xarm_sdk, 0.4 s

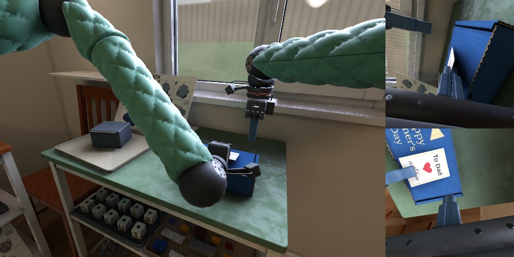R 830 -295 895, 0 0 -100, 99 16 0, 0. L 749 -245 847, 95 15 -28, -27 -4 -96, 0. Base. Camera 306 -401 1121, 80 48 -37, 52 -85 2
right.set_servo_cartesian([830.0, -295.5, 894.8, -179.7, 0.1, 99.2])
right.set_gripper_position(0)
left.set_servo_cartesian([749.4, -245.5, 847.4, -106.2, -0.1, -81.1])
left.set_gripper_position(2)
base.move(0.0, 0.0, 0.0)

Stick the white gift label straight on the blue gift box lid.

right.set_servo_cartesian([813.9, -238.5, 857.6, -179.7, 0.1, 98.6])
left.set_servo_cartesian([747.5, -246.0, 839.9, -106.1, -0.1, -81.1])
left.set_gripper_position(0)
